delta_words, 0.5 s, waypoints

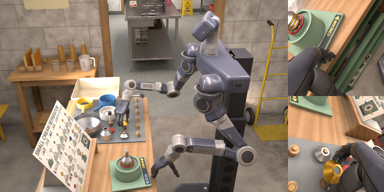R -146 1019 1487, -1 100 -2, -48 -2 -88, 54, tips 15 12 125, 24 80 125, 6 81 126, -10 40 64, -21 39 58. L 93 1055 1070, 23 97 -6, 90 -23 -37, 96, tips 15 12 123, 21 -106 124, 4 -106 125, -13 -107 122, -28 -104 102. Base. Camera 1093, -1 49 87, 100 2 0

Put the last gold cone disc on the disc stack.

R right 18 up 94 near 176 ccw 7 close 3t500502500i500500500m500499500r500500500l501500501 L near 1 B500500500
